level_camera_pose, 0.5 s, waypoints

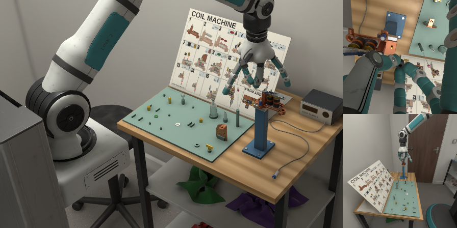R 191 919 1394, 0 100 1, -15 -1 99, 9, tips 0 -12 146, 96 -31 142, 8 11 146, -7 10 146, -89 -29 145. Base. Camera 1162, -4 59 81, 100 6 0
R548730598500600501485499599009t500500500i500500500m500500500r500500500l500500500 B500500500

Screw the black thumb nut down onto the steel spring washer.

R554727592500600500485500599000t500512493m493490493r506493495l499500500
